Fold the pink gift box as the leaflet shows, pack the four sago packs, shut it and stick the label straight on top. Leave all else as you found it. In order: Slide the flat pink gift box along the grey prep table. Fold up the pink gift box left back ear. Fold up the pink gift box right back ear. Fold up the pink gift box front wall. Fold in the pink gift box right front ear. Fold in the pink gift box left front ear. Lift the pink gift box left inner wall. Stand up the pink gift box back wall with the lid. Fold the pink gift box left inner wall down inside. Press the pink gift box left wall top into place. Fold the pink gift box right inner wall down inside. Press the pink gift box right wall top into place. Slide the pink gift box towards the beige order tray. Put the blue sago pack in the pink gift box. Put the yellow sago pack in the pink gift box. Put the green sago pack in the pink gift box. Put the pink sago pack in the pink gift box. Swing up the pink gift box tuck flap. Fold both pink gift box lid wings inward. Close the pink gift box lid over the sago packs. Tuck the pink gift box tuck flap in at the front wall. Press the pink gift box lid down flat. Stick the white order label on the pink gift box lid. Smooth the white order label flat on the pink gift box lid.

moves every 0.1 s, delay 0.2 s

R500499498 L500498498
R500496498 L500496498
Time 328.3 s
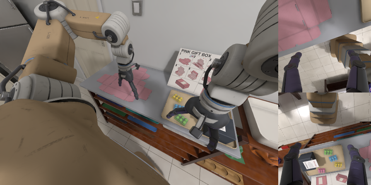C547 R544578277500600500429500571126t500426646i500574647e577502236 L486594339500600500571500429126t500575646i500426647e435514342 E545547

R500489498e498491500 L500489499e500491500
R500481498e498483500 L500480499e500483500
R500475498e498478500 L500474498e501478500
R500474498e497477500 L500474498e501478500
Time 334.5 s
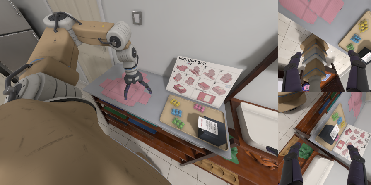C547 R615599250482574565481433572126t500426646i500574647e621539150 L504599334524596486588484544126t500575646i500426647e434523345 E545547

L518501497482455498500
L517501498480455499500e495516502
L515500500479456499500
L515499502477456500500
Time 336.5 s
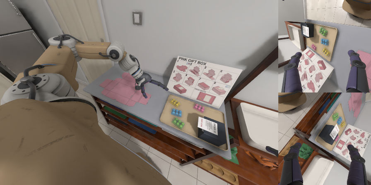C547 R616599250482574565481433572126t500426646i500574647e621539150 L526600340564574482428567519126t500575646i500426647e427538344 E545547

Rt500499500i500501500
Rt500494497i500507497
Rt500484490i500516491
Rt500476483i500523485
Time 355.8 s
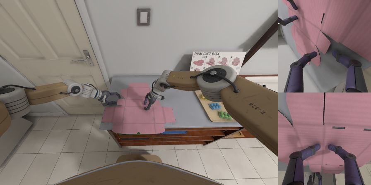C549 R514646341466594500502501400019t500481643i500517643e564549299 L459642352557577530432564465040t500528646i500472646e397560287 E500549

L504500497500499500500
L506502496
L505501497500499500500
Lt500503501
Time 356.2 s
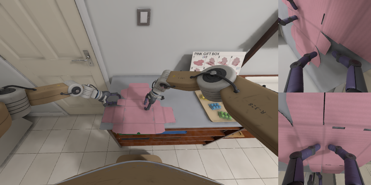C549 R514646341466594500502501400019t500481643i500517643e564549299 L460642351556577531432564464039t500527645i500472646e397560287 E500549

hold
L501500499
L502500499500500499500t500504502
L508496498503500493500t500505502
L514491497507500487500
L512483496510500483500t500504501e486512485
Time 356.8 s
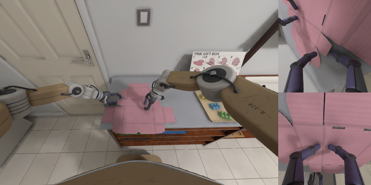C549 R514646341466594500502501400019t500481643i500517643e564550299 L462642351558575532434566464039t500528646i500472646e396561286 E500549

L510476496510500482500t500500499
L514475496509500483500t500498499
L520478497508500486500t500496499
L526484498505500492500
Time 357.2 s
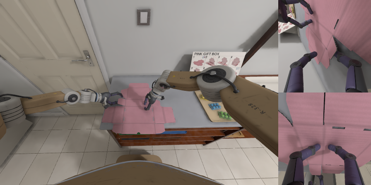C549 R514646341466594500502501400019t500481643i500517643e564550299 L469633350575552541455585475044t500532647i500472646e391566279 E500549

L531491499501500499500t500496499
L532501501496500508500
L531509502491500516500t500497499
L528515503489500520500t500498500
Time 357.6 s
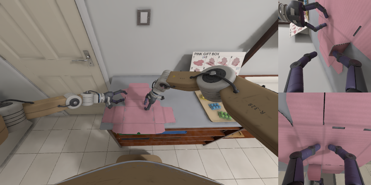C549 R514646341466594500502501400020t500481643i500517643e564550299 L481630350576550542456587476041t500529646i500472646e396568282 E500549

L524518502489500521500
L519519502490500519500
L513517501492500515500t500501500
L507510500495499509500t500502500
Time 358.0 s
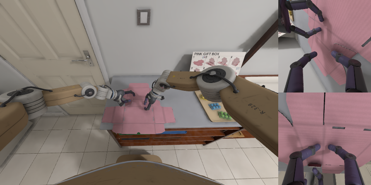C549 R514646341465594500502501400020t500481643i500517643e564550299 L490638351558575531434566464038t500526645i500472646e414562293 E500549

Lt500504501
L501502498500500501500t500506502
Lt500508503
R501504495 L501498498t500509503
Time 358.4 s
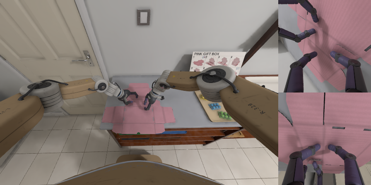C549 R514646341466594500502501400020t500481643i500517643e564550299 L492641352551581528429559461035t500523644i500472646e421561296 E500549

R502490493498502500500 L500479496t500510503e492486503
R504475494498506501500 L497460494501502500500t500509502
R508475498495513503500t500497501i500505501 L496455493503510502500
R512485500491520505500 L497462491506518503500t500498499i500501500
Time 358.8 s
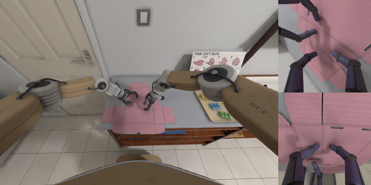C549 R514641339465594500498500400034t500474645i500524646e568545299 L492632350551581528428558462045t500533647i500472646e417555295 E500549

R515494503490523507500 L498481492509525505500t500492498i500506499
R516498504490524507500 L499496493512531507500t500488497i500511497
R516499504490524507500 L499502493512533507500t500497500i500503500
R515498504490524507500 L499502493512533507500i500496501
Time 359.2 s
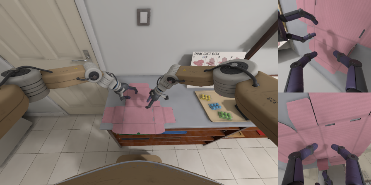C549 R519638341458591500470487405037t500473646i500527646e578547299 L491623348553582522418556491038t500529646i500474646e415547297 E500549

R514498503490524507500 L499503492512532507500t500504501
R514499503490524507500 L499503492513533508500
R515499504490524507500 L498503493513533508500e519487504
R515499504490524506500 L499503493512532508500e521487503
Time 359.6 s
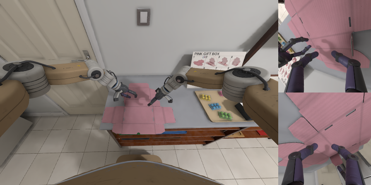C549 R525637343450586504441469426038t500473646i500527646e588551297 L490625345552585511421544543037t500528646i500474646e419543298 E500549

R514498503491523506500 L499503492512531507500e519490503
R514498503491524507500t500499500i500501500 L499503492512532507500
R513498503490524507500 L498503492513532508500
R513499504490523506500 L499505492513531508500t500499500i500501500
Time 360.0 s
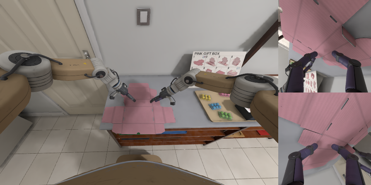C549 R532637346444582512421451462038t500473646i500527646e597555293 L489627341545589502454521586039t500528646i500473646e427537300 E500549

R513498504491523506500 L499512493511529507500t500496499i500506499e518505499
R513498503491524507500 L499521494510526506500t500499500i500501500e517516500
R513498503491524507500 L499530495506515504500e515525499
R512499504491523506500t500499500i500501500 L499535497e514531497
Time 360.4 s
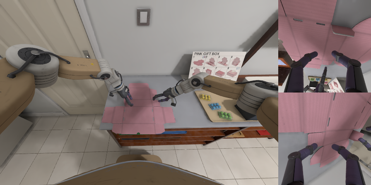C549 R538637349442578521420440501039t500472646i500528646e604560289 L489634339535594500496502600033t500526646i500476646e433538300 E500549

R511505503491521506500 L499531498
R509510503493518505500 L499520499
R505507501496510503500 L498510499501500500500
Lt500502501i500500501
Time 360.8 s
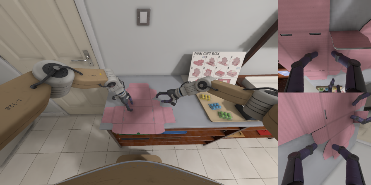C549 R543639351443577529431436533041t500471646i500528646e608564285 L489645339534594500500500600036t500526645i500473646e437548299 E500549

R499499500500501500500 Lt500499500i500502500
Lt500496499i500507499
Lt500493498i500512498
Lt500492498i500515497
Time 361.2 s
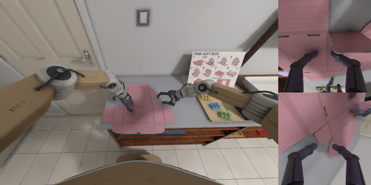C549 R544640352443577530433436536041t500471646i500528646e608565285 L489646340534594501500499600036t500525645i500472645e437548300 E500549

Lt500491498i500516497
R498498499 Lt500494500i500509499
R497498499 Lt500506503i500489504
Lt500509503
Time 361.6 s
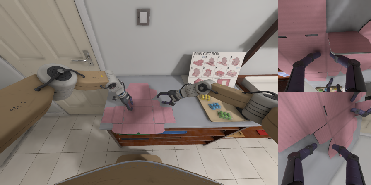C549 R544640352443577530433436536041t500471646i500528646e608565284 L489646341534594502500498600016t500520643i500487642e437548299 E500549

R498498498 Lt500510503i500487503
Lt500509503i500487503
Lt500509504i500486504
L499499499500500500500t500510504i500485504
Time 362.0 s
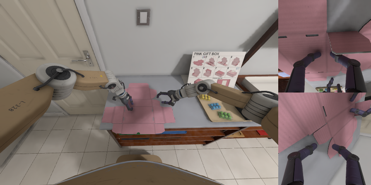C549 R543640352443576530433436536041t500471646i500528646e608565285 L489646340534594502500498600024t500523644i500482644e437548300 E500549

Li500485504
Lt500507502i500487503
Lt500503500
Lt500502500i500489502
